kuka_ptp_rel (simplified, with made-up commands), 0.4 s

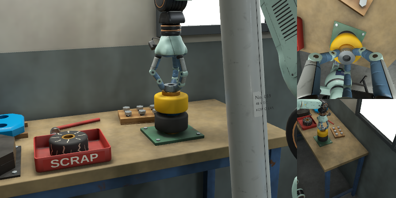R joints -11 13 88 -2 69 113, 472 86 159, -1 0 -100, -21 -98 0, 37, tips 0 -27 146, 25 11 146, -20 15 146. Torso joints 174. Base. Camera -443 477 377, 91 -32 -25, -33 -94 -2

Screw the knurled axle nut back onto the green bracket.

PTP_REL {A1 0.03, A2 -0.12, A3 0.17, A4 0.11, A5 -0.15, A6 5.29}
GRIP(22.2)
SET_index({index_x -2.0, index_y 2.9, index_z -0.9})
SET_middle({middle_x -2.6, middle_y -2.6, middle_z 0.8})
